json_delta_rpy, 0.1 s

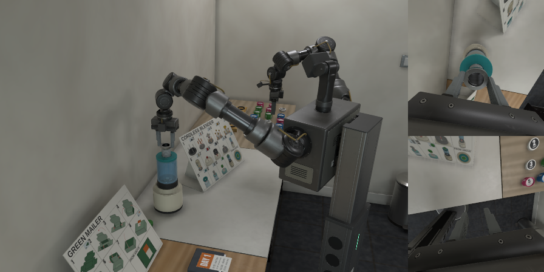R 442 -311 324, 0 0 -100, 44 -90 0, 36. L 601 348 327, 0 0 -100, -92 -40 0, 50. Base. Camera -527 1480 1092, 57 -71 -42, -78 -63 0

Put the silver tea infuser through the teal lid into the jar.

{"left": {"position": {"x": 0.2, "y": 0.0, "z": -8.2}, "grip": 0.44}}
